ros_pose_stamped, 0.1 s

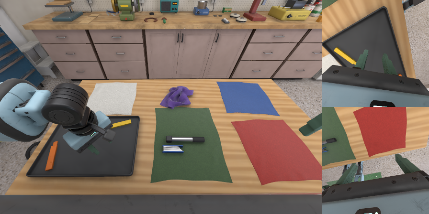R 323 -410 1098, 0 -1 -100, 0 -100 1, 110. L 353 201 950, 0 -1 -100, -79 62 -1, 41. Base. Head 0 49. Camera 169 0 1357, 66 0 -75, 0 -100 0
right_pose: {position: {x: 0.3227, y: -0.4103, z: 1.0980}, orientation: {x: 1.000, y: 0.000, z: 0.001, w: 0.003}}
right_gripper: {position: 0.1100}
left_pose: {position: {x: 0.3525, y: 0.2005, z: 0.9503}, orientation: {x: 0.438, y: -0.899, z: 0.004, w: 0.000}}
left_gripper: {position: 0.0413}
base: {forward: 0.0000, left: 0.0000, turn_left: 0.000}
head: {pan: -0.001, tilt: 0.849}

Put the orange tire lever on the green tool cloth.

right_pose: {position: {x: 0.3226, y: -0.4100, z: 1.0982}, orientation: {x: 1.000, y: 0.000, z: 0.001, w: 0.003}}
left_pose: {position: {x: 0.3491, y: 0.2486, z: 0.9495}, orientation: {x: 0.375, y: -0.927, z: 0.004, w: 0.001}}
